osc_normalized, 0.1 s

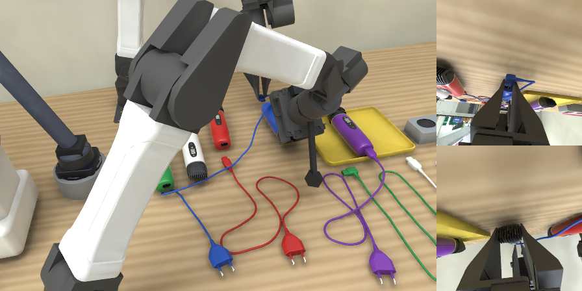R 429 49 798, -12 70 -70, -99 -16 0, 38. L 398 221 814, 10 -55 -83, 99 13 4, 15. Camera 243 -522 1266, 4 77 -63, 99 -9 -5

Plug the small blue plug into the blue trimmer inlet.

[0.000, -0.001, 0.000, 0.000, 0.000, 0.000, 0.25, 0.020, -0.027, -0.002, 0.035, 0.010, 0.007, 0.86]
